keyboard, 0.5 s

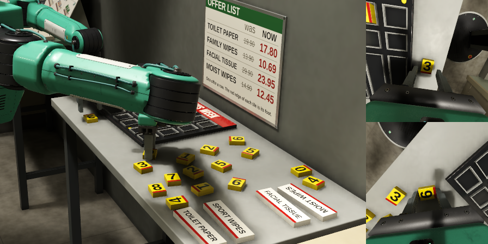R -78 676 1507, -1 100 1, 9 -1 100, 47. L -276 650 1770, 0 100 0, -90 0 -44, 49. Base. Camera 695, 1 37 93, 100 -2 0

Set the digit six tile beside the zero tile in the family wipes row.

R> d1 r12 x13
